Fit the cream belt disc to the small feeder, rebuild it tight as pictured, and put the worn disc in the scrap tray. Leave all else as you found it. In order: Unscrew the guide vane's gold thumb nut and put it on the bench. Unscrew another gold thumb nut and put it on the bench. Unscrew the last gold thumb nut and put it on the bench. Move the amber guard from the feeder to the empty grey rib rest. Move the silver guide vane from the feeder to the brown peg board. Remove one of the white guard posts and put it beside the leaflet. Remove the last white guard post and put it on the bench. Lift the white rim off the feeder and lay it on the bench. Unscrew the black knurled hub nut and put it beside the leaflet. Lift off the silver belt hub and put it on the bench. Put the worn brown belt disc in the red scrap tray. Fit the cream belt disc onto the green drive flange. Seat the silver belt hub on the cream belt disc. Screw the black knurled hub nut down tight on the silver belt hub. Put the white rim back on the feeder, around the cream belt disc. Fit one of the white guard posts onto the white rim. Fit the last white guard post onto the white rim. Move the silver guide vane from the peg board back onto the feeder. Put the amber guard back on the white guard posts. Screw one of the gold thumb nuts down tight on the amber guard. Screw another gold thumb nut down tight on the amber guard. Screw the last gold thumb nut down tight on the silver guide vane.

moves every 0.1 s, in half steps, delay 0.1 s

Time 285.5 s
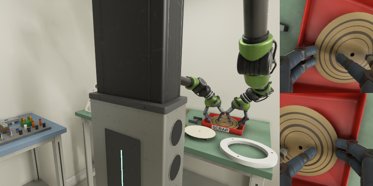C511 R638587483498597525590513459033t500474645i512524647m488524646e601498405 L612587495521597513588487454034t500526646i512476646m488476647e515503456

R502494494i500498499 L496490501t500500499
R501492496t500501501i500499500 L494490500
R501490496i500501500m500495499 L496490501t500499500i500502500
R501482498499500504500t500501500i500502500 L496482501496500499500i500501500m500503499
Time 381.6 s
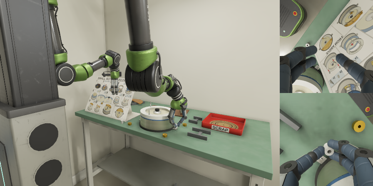C511 R548581467493600499402493482004t500490644i512511646m488511646e500509386 L458549527500600500504500600034t500526645i512475647m488475647e409512440

R498386549500496500500
R499394581500492500500
R499408606500488500500
R499420621500486500500
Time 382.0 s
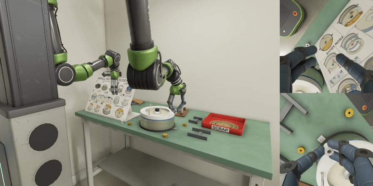C511 R548563476493600500402493479004t500490644i512511646m488511646e501508391 L458549526500600500504500600034t500526645i512475647m488475647e409512440

R500440613499488502500
R498464589499490502500
R500486556
R498496527
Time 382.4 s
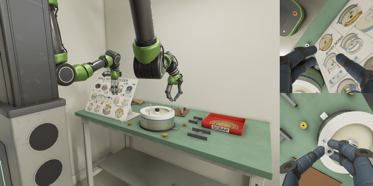C511 R548554494493600498404492473004t500490644i512511646m488511646e506501407 L458549527500600500504500600034t500526645i512475647m488475647e409512440

hold
hold
hold
hold
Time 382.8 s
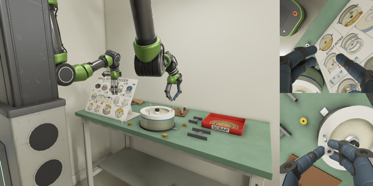C511 R548554496493600498404492472004t500490644i512511646m488511646e507499410 L458549526500600500504500600034t500526645i512475647m488475647e408512440

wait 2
R501510498
R503520497
R505526497
R505524497
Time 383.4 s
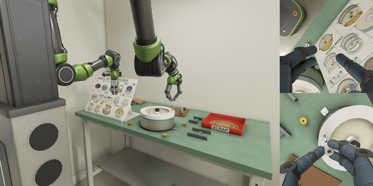C511 R548556496492600498404492472004t500490644i512511646m488511646e507499411 L458549527500600500504500600034t500526645i512475647m488475647e409512440

R502520499
R501516496
R499512498
R499510498
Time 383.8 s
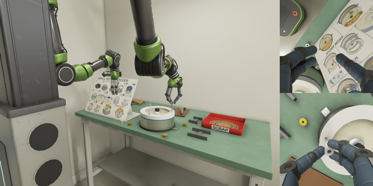C511 R548559496492600498404492472004t500490644i512511646m488511646e507499411 L458549527500600500504500600034t500526645i512475647m488475647e409512440

R499508498
hold
hold
hold
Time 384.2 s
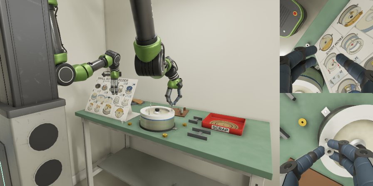C511 R548561496492600498404492472004t500490644i512510646m488511646e507499411 L458549527500600500504500600034t500526645i512475647m488475647e409512440

hold
R499504496
R499510496
R499520496
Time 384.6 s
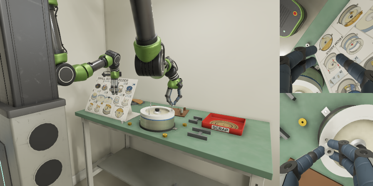C511 R548561496492600498404492472004t500490644i512510646m488511646e507499411 L458549527500600500504500600034t500526645i512475647m488475647e409512440

R499528498
R499532498
R499532498
R501528498
